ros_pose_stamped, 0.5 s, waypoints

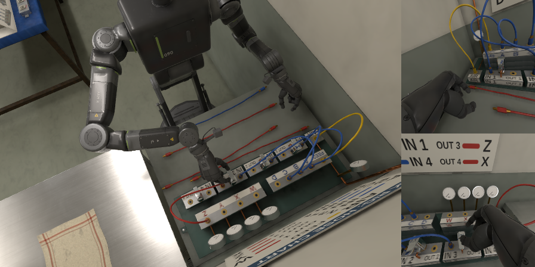R 550 -31 176, 26 53 -81, 92 -38 5, 13, tips 15 27 124, 15 66 126, 6 43 74, -10 40 66, -21 39 60. L 389 353 106, 36 -15 -92, -76 -62 -20, 13, tips 16 -27 124, 15 -67 126, 7 -44 74, -10 -40 66, -21 -39 59. Base. Camera 709 -151 1076, -36 10 -93, 42 90 -7
right_pose: {position: {x: 0.5497, y: -0.0305, z: 0.1763}, orientation: {x: -0.786, y: -0.537, z: -0.267, w: 0.153}}
right_gripper: {position: 0.0125}
right_thumb: {thumb_x: 0.0154, thumb_y: 0.0273, thumb_z: 0.1243}
right_index: {index_x: 0.0151, index_y: 0.0664, index_z: 0.1257}
right_middle: {middle_x: 0.0063, middle_y: 0.0431, middle_z: 0.0742}
right_ring: {ring_x: -0.0098, ring_y: 0.0401, ring_z: 0.0661}
right_little: {little_x: -0.0211, little_y: 0.0392, little_z: 0.0597}
left_pose: {position: {x: 0.3894, y: 0.3534, z: 0.1056}, orientation: {x: -0.877, y: 0.438, z: -0.197, w: 0.014}}
left_gripper: {position: 0.0133}
left_thumb: {thumb_x: 0.0156, thumb_y: -0.0272, thumb_z: 0.1242}
left_index: {index_x: 0.0151, index_y: -0.0670, index_z: 0.1257}
left_middle: {middle_x: 0.0065, middle_y: -0.0439, middle_z: 0.0742}
left_ring: {ring_x: -0.0099, ring_y: -0.0403, ring_z: 0.0658}
left_little: {little_x: -0.0214, little_y: -0.0387, little_z: 0.0591}
base: {forward: 0.0000, left: 0.0000, turn_left: 0.000}

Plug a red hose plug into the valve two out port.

right_pose: {position: {x: 0.4996, y: -0.0757, z: 0.1533}, orientation: {x: -0.776, y: -0.628, z: -0.048, w: -0.029}}
right_thumb: {thumb_x: 0.0155, thumb_y: 0.0274, thumb_z: 0.1245}
right_index: {index_x: 0.0150, index_y: 0.0661, index_z: 0.1257}
right_middle: {middle_x: 0.0061, middle_y: 0.0434, middle_z: 0.0738}
right_ring: {ring_x: -0.0098, ring_y: 0.0399, ring_z: 0.0663}
right_little: {little_x: -0.0209, little_y: 0.0392, little_z: 0.0599}
left_pose: {position: {x: 0.3370, y: 0.3370, z: 0.0717}, orientation: {x: -0.816, y: 0.561, z: 0.023, w: 0.138}}
left_gripper: {position: 0.0137}
left_thumb: {thumb_x: 0.0154, thumb_y: -0.0272, thumb_z: 0.1242}
left_index: {index_x: 0.0149, index_y: -0.0667, index_z: 0.1257}
left_middle: {middle_x: 0.0065, middle_y: -0.0440, middle_z: 0.0747}
left_ring: {ring_x: -0.0100, ring_y: -0.0403, ring_z: 0.0655}
left_little: {little_x: -0.0213, little_y: -0.0395, little_z: 0.0598}
base: {forward: -0.0001, left: 0.0000, turn_left: 0.000}
